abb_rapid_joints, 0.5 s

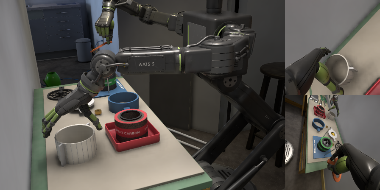R joints 99 76 -72 107 113 -80 -20, 415 -299 197, 0 -1 -100, 57 82 -1, 5, tips 15 31 125, 17 56 127, 7 45 63, -10 43 56, -22 42 51. L joints 97 48 -98 65 92 -53 5, 655 339 84, 1 0 -100, -97 22 -1, 96, tips 15 25 116, 21 -118 117, 4 -119 118, -12 -119 114, -28 -115 94. Torso joints 333. Base. Camera 672 1103 486, -26 -89 -38, -95 30 -4
T_ROB_R: MoveAbsJ [98.6,75.8,-72.3,107.0,112.9,-80.0,-20.1], vmax, fine, tool0;
T_ROB_R: g_MoveTo 5.0;
T_ROB_R: Set_thumb [15.3,30.7,124.7];
T_ROB_R: Set_index [16.5,56.5,126.6];
T_ROB_R: Set_middle [6.6,44.9,62.7];
T_ROB_R: Set_ring [-9.8,42.7,55.7];
T_ROB_R: Set_little [-21.7,41.5,50.7];
T_ROB_L: MoveAbsJ [97.3,47.7,-97.6,64.6,92.4,-52.9,4.6], vmax, fine, tool0;
T_ROB_L: g_MoveTo 96.0;
T_ROB_L: Set_thumb [15.2,24.6,116.0];
T_ROB_L: Set_index [21.4,-118.3,116.7];
T_ROB_L: Set_middle [4.2,-118.9,118.1];
T_ROB_L: Set_ring [-12.4,-118.9,113.7];
T_ROB_L: Set_little [-28.1,-115.5,93.8];
Set_torso [332.9];
Set_base [0.0,0.0,0.0];

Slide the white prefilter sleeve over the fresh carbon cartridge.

T_ROB_R: g_MoveTo 0.0;
T_ROB_R: Set_thumb [16.0,45.6,120.3];
T_ROB_R: Set_index [18.8,40.7,120.7];
T_ROB_R: Set_middle [6.5,44.6,63.2];
T_ROB_R: Set_ring [-9.9,42.9,55.4];
T_ROB_R: Set_little [-21.3,41.6,50.8];
T_ROB_L: MoveAbsJ [96.1,47.9,-97.5,64.7,92.0,-51.8,4.6], vmax, fine, tool0;
T_ROB_L: Set_thumb [15.1,18.8,119.4];
T_ROB_L: Set_index [21.4,-107.8,123.0];
T_ROB_L: Set_middle [4.2,-106.9,125.1];
T_ROB_L: Set_ring [-12.3,-109.5,120.0];
T_ROB_L: Set_little [-28.1,-104.5,101.8];
